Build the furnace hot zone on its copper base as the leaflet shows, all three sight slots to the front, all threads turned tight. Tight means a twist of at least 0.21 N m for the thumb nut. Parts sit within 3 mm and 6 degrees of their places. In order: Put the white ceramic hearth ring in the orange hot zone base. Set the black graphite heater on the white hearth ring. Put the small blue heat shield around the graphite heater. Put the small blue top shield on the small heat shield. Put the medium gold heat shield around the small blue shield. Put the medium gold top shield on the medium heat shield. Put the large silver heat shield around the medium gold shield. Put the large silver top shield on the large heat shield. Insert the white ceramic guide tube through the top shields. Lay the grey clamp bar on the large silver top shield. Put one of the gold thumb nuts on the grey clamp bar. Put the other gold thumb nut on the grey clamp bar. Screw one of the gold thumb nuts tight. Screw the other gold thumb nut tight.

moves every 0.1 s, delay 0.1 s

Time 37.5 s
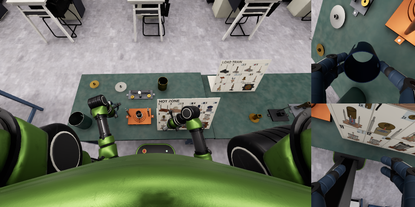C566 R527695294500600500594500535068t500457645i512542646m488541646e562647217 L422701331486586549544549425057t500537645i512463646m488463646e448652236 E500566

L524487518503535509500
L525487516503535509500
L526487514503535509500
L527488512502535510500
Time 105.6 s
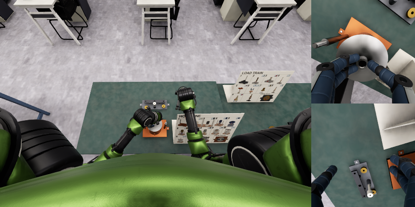C566 R542695343500600500480500402102t500440645i512559647m488559647e556652242 L498698303497600500589502546015t500517645i512485646m488484646e429649228 E500566

hold
hold
L500499499
hold
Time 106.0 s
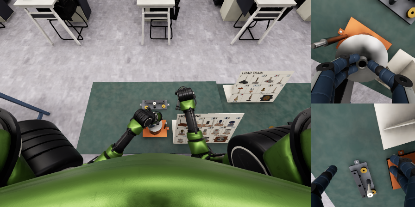C566 R542695343500600500480500402102t500440645i512559647m488559647e556652242 L498698303497600501589502546015t500517645i512485646m488484646e429649228 E500566

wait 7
L500501499
L500502499
L500504499
L500504499
L500504499
hold
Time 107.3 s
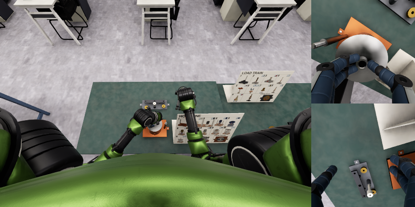C566 R542695343500600500480500402102t500440645i512559647m488559647e556652242 L498698303497600501589502546015t500517644i512485646m488484646e429649229 E500566

L500499499
hold
Lt500492497i500506498
hold
hold
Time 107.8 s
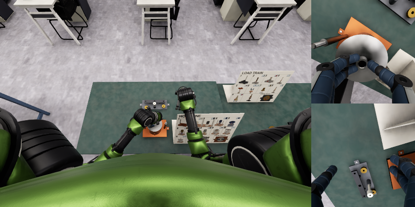C566 R542695343500600500480500402102t500440645i512559647m488559647e556652242 L498698303497600500589502546015t500516644i512485646m488484646e429649228 E500566

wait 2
L501500499
hold
L501501499
L500503499
L500504499
L500504499
hold
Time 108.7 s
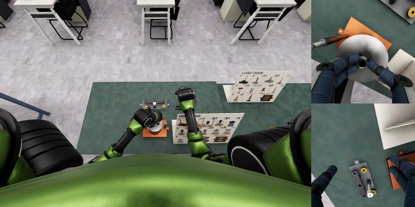C566 R542695343500600500480500402102t500440645i512559647m488559647e556652242 L498699303497600500589502546015t500516644i512485646m488483646e429649229 E500566

hold
Lt500496499i500505499m500505499
L500500499t500499500i500501500m500501500
L500499499t500501500i500499500m500499500
L500499499t500502500i500498500m500498500
L500499499t500503500i500496500m500497500
L500497499t500506500i500493500m500495500
L500489500t500508501i500490500m500492500
L500481504500499499500t500507501i500493500
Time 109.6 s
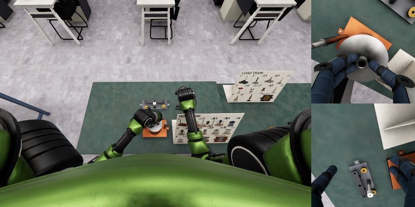C566 R542695343500600500480500402102t500440645i512559647m488559647e556652242 L498698303497600500589502546026t500521644i512479647m488479646e429649229 E500566

L499477517500497498500t500505501
L499480532500494498500t500504500i500498500m500497500
L499489547500492498500
L499497558500491499500m500499500
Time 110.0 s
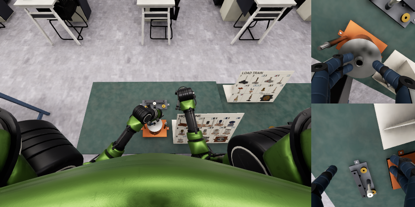C566 R542695343500600500480500402102t500440645i512559647m488559647e556652242 L498692308499600500588501548037t500527645i512473647m488473646e432650231 E500566

L499505564500492499500
L498509566500493500500
L498514564500494500500
L498518559501495500500
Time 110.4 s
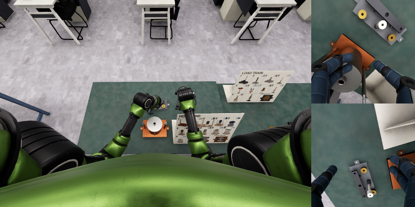C566 R542695343500600500480500402102t500440645i512559647m488559647e556652242 L497693331500600499582500557040t500529645i512472647m488472647e445653248 E500566

L499523548
L499526535501498500500
L500525520
L499522509501499500500
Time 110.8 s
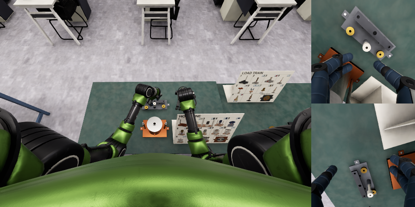C566 R542695342500600500480500402102t500440645i512559647m488559647e556652241 L497701347500600499580500560040t500529645i512472647m488472646e449652258 E500566

L499514503
hold
hold
L500500499
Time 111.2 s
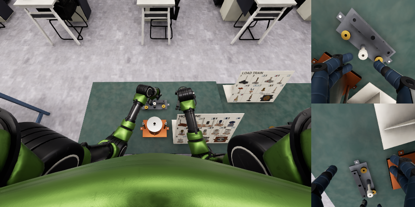C566 R542695342500600500480500402102t500440645i512559647m488559647e556652241 L497706348500600500579500561040t500529645i512472647m488472647e449652258 E500566

hold
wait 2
L501506499
L502514499
L502521499
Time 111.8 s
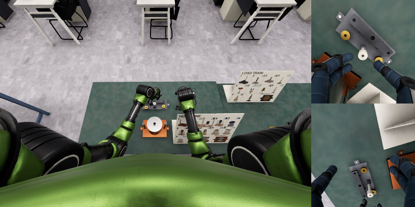C566 R542695343500600500480500402102t500440645i512559647m488559647e556652242 L497707348500600500579500561040t500529645i512472647m488472646e449652258 E500566

L501524500
L500522500
L500517499
L500510499
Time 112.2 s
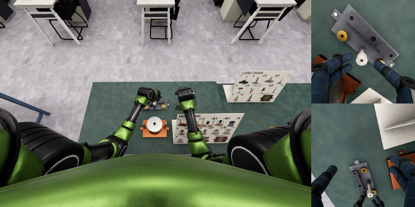C566 R542695342500600500480500402102t500440645i512559647m488559647e556652241 L498715349500600500579500561040t500529645i512472647m488472646e449652259 E500566

hold
hold
Lt500497500i500505500m500504500
Lt500489500i500513500m500512500
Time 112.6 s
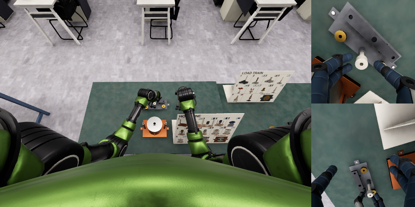C566 R542695343500600500480500402102t500440645i512559647m488559647e556652241 L498717349500600500579500561039t500529645i512473647m488472646e450652259 E500566

Lt500489500m500512500
Lt500489500i500511499m500512500
Lt500496500m500505500
Lt500500501i500502499
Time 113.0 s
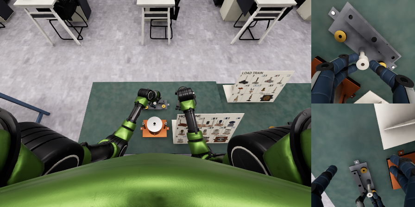C566 R542695342500600500480500402102t500440645i512559647m488559647e556652241 L498717349500600500579500561017t500518646i512484647m488485647e450652259 E500566

Lt500497499i500504499m500502499
Lt500493497i500506498m500504498
Lt500490496i500508498m500505498
Li500508497m500505498
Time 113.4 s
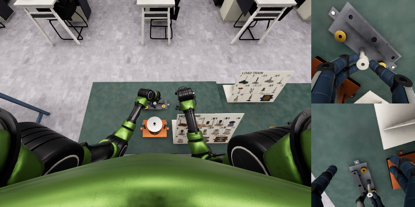C566 R542695343500600500480500402102t500440645i512559647m488559647e556652242 L498717349500600500579500561016t500518645i512484647m488485646e449652259 E500566

Li500509497m500506498
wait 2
L500491499
R498500500t500504500i500497500m500497500 L500482499
R491502502500498500500t500512500i500489500m500489500 L500474499
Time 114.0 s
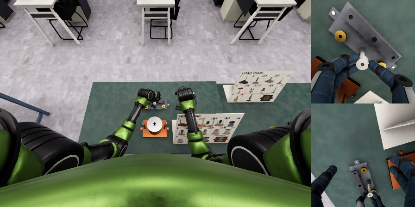C566 R542695342500600500480500402102t500440645i512559647m488559647e556652242 L498715349500600500579500561015t500517645i512484647m488485646e449652259 E500566

R482506506500496500500t500512500i500489500m500489500 L498470498
R471510510500494500500t500512500i500489500m500489500 L489466497500498500500
R461513514500493500500t500512500i500489500m500489500 L477463497500495500500
R452516518500492500500t500512500i500489500m500488500 L461465495500491500500
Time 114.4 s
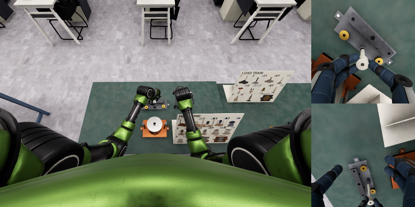C566 R536698345500600500485500401075t500454646i512547647m488547647e555653246 L496705348500600500579500562015t500517645i512485647m488485646e448652257 E500566

R445519521500492500500t500512500i500488500m500488500 L448469494500488500500
R441521522500492500500t500512500i500488500m500488500 L438475492499486501500
R439522522501493501500t500511500i500488500m500488500 L434479491499484501500
R441525521501494501500t500505500i500494500m500495500 L433482491500483501500
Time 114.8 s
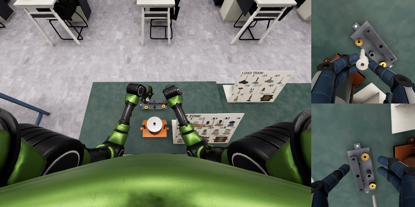C566 R518704352501600499494499400046t500469646i512533647m488532647e550652257 L479695347500600500570499572015t500517645i512485647m488485646e445653250 E500566

R446527520501495501500t500504500i500494500m500494500 L433483491500482500500
R456530516500496500500t500504499i500497499m500497499 L433483491500481500500
R468531512500497501500t500509497i500493498m500493498 L435484492500481501500
R481528507t500501500i500498500m500498500 L442486492500483501500
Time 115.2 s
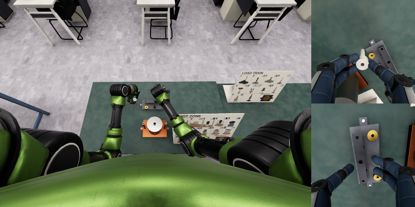C566 R500714359501600499500499400033t500475645i512526646m488525646e543649268 L456690344501600500553499585015t500517645i512485647m488485646e445653244 E500566

R491523503501499501500t500498501 L451488493500485501500
R497514500 L462490495500489501500
Rm500501500 L472492496500492501500
R501502499t500499500 L484495497499495501500
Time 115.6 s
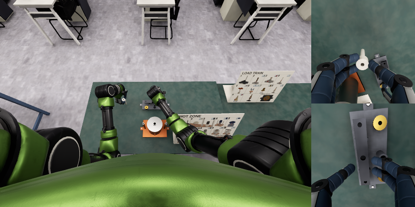C566 R497721360500600500501500400032t500475645i512524647m488524647e541649270 L440686342501600501538499592015t500517645i512485647m488485646e445652242 E500566

hold
L498499499
hold
hold
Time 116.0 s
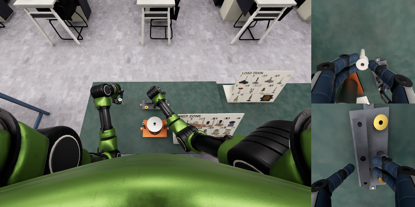C566 R497722360500600500501500400033t500475645i512524647m488525646e541649270 L437685341500600500535500594015t500517645i512485647m488485646e445653243 E500566

hold
hold
L501499499
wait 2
R501506499
R501512499 L501499499
R501518500
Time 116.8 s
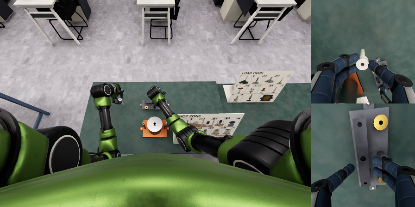C566 R497722360500600500501500400033t500475645i512524647m488525646e541649270 L437685341500600500535500594015t500517645i512485647m488485646e445653243 E500566

R501520500
R501518500
R501514500
R500510501
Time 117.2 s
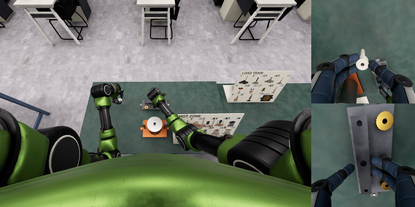C566 R497729360500600500501500400033t500475645i512524647m488525646e540648272 L437685341500600500535500594015t500517645i512485647m488485646e445653243 E500566

R500507501
R501505502
R501506502
L501500499
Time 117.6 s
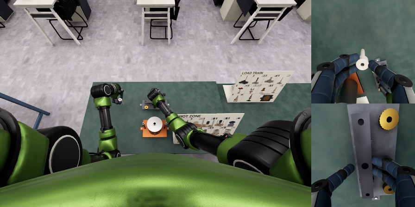C566 R497731362500600500501500400033t500475645i512524647m488525646e539647274 L437685342500600500535500594015t500517645i512485647m488485646e445653243 E500566

hold
hold
Rt500504500
Rt500511500
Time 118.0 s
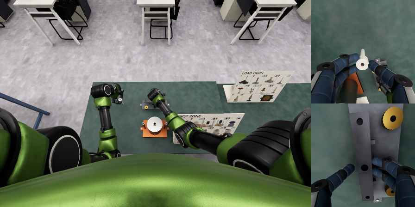C566 R497732362500600500501500400032t500475645i512524647m488524646e539647274 L437685341500600500535500594015t500517645i512485647m488485646e445653243 E500566

Rt500503499i500497499m500498500
Rt500505497i500493498m500494498
Rt500508495i500489497m500490497
Rt500511495
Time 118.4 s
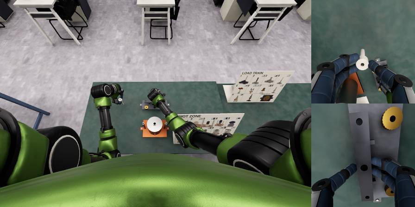C566 R497733362500600500501500400024t500480644i512522646m488522646e539647274 L437685341500600500535500594015t500517645i512485647m488485646e445653243 E500566

Rt500512496i500490497m500491498
hold
Rt500511497
Rm500490497
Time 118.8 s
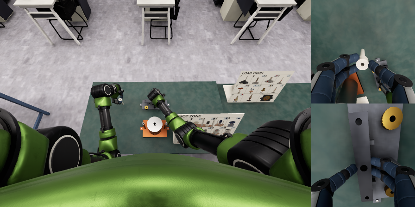C566 R497733362500600500501500400023t500481644i512521646m488521646e539647274 L437685341500600500535500594015t500517645i512485647m488485646e445653243 E500566

hold
hold
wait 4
R501489499
R501478497
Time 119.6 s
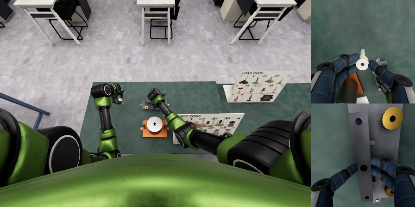C566 R497732362500600500501500400023t500481644i512521646m488521646e539647274 L437685341500600500535500594015t500517645i512485647m488485646e445653243 E500566

R501466489500501500500
R501458479
R501454466500502500500
R501453456500503500500
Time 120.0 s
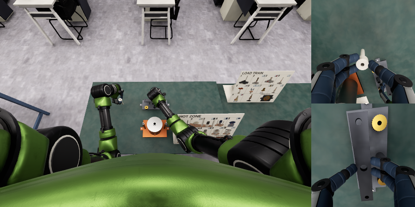C566 R497720356500600500500500400023t500481644i512521646m488521646e543650266 L437685341500600500535500594015t500517645i512485647m488485646e445652243 E500566

R501454448
R501456445499503500500
R501457443499503500500
R501458442
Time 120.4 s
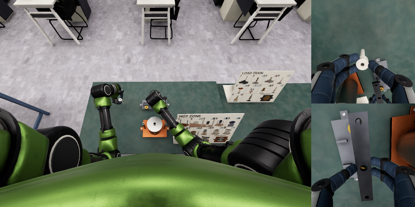C566 R497705339500600501497501400023t500481644i512521646m488521646e550652253 L437685341500600500535500594015t500517645i512485647m488485646e445653243 E500566

R501459442
R500459442
R500461442
R500464443499498500500
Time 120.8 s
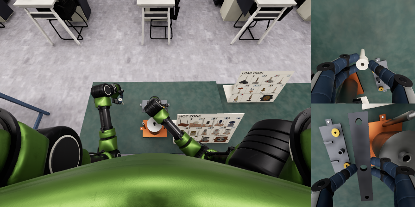C566 R498691320500600501496501400023t500481644i512521646m488521646e559652244 L437685341500600500535500594015t500517645i512485647m488485646e445653243 E500566

R501473447499496500500
R501483454499495500500
R501498467
R501508481
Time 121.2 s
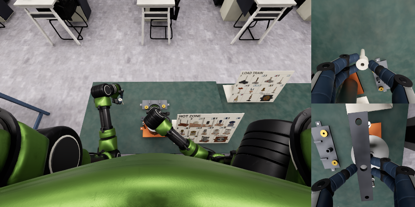C566 R498685306500600500500500400023t500481644i512521646m488521646e565652240 L437685342500600500535500594015t500517645i512485647m488485646e445653243 E500566

R500510491
R500505496500499500500
hold
hold
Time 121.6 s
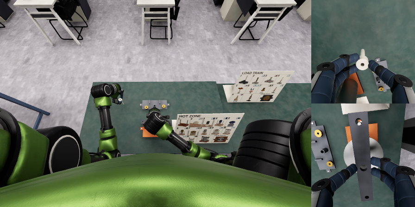C566 R498687302500600500501500400023t500481644i512521646m488521646e568651239 L437685342500600500535500594015t500517645i512485647m488485646e445653243 E500566

hold
hold
R500499499
R500500499
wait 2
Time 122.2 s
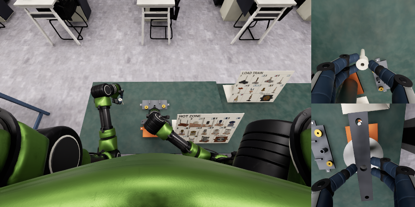C566 R498688302500600500501500400023t500481644i512521646m488521646e568651239 L437685342500600500535500594015t500517645i512485647m488485646e445653243 E500566

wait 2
R500500499
R500502499500501500500
R500504499
R500504499
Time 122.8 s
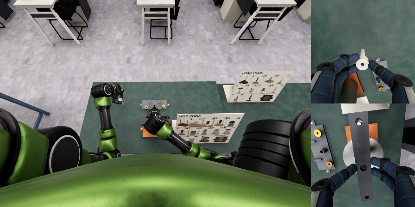C566 R498689302500600500501500400023t500481644i512521646m488521646e568651239 L437685342500600500535500594015t500517645i512485647m488485646e445653243 E500566

R500505499
R500505499
R500505499
R500505499
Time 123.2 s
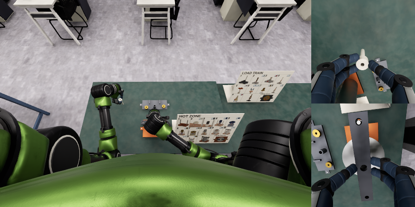C566 R498691302500600500500500400023t500481644i512521646m488521646e569651239 L437685342500600500535500594015t500517645i512485647m488485646e445653243 E500566

R501505499
R501505499
R500505499
R500506498
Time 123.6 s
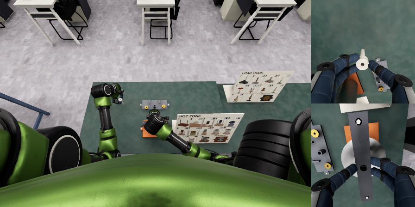C566 R498693303500600500500500400023t500481644i512521646m488521646e569651238 L437685342500600500535500594015t500517645i512485647m488485646e445653243 E500566

R500506498
R501506498
R501505499
R500505499
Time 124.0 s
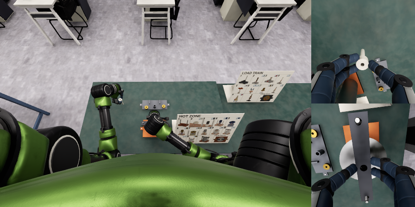C566 R498695302500600500500500400023t500481644i512521646m488521646e569651238 L437685342500600500535500594015t500517645i512485647m488485646e445653243 E500566

R500505499
R500505499
hold
Rt500510497i500490497m500489497
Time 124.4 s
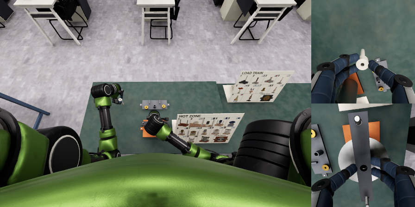C566 R497697302500600500500500400023t500481644i512521646m488521646e569651238 L437685342500600500535500594015t500517645i512485647m488485646e445653243 E500566

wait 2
Rt500505499i500495499m500495499 L508496494501502500500
R500499498t500501500i500501500m500501500 L516493489501505500500
R500498498t500499500i500502500m500502500 L528490481501509500500
Rt500498500i500502500m500502500 L536487476500512500500
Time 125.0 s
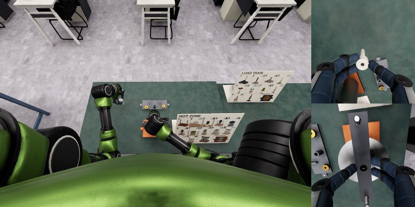C566 R497697302500600500500500400025t500479645i512522646m488522646e570651238 L440684340500600500538500592015t500517645i512485647m488485646e445652240 E500566

R500498499 L545485470500516500500
R500497499 L550483466500519500500
R501490498m500499500 L553481464500522500500
R502483497 L555481463500523500500
